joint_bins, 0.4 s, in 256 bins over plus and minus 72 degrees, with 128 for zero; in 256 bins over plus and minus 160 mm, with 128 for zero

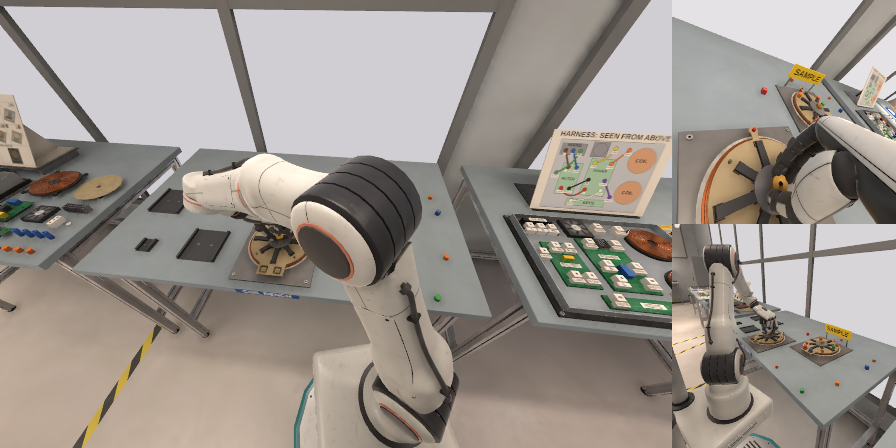R joints -44 19 99 -64 91 92, 526 269 61, 1 1 -100, 48 -88 0, 18, tips 23 47 176, 34 85 178, 9 87 178, -14 61 79, -31 60 72. Torso joints 424. Base. Head -8 47. Camera 21 148 630, 68 -10 -73, -14 -99 0

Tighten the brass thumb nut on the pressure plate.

138 155 88 127 190 151 6 128 128 128 128 128 128 128 128 128 128 128 128 128 128 128 128 128 128 128 128 128
